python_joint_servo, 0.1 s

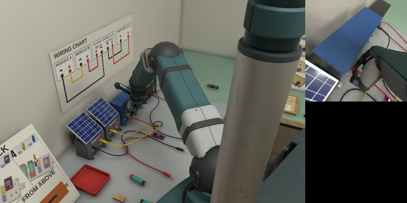R joints 25 61 73 26 50, 678 -248 36, 11 46 -88, 37 -84 -39, 0, tips 16 35 106, 19 53 109, 6 45 62. Torso joints 686. Base. Camera -156 405 811, 60 -58 -54, -70 -72 0
arm.servo_j([0.434, 1.069, 1.271, 0.456, 0.868])
arm.gripper.move(0.000)
arm.move_thumb(0.016, 0.035, 0.106)
arm.move_index(0.019, 0.053, 0.109)
arm.move_middle(0.006, 0.045, 0.062)
torso.move(0.686)
base.move(0.000, 0.000, 0.000)

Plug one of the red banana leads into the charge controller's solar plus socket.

arm.servo_j([0.427, 1.083, 1.240, 0.474, 0.866])
arm.move_thumb(0.020, 0.051, 0.096)
arm.move_index(0.023, 0.035, 0.096)
arm.move_middle(0.006, 0.045, 0.063)
base.move(0.000, 0.000, -0.001)
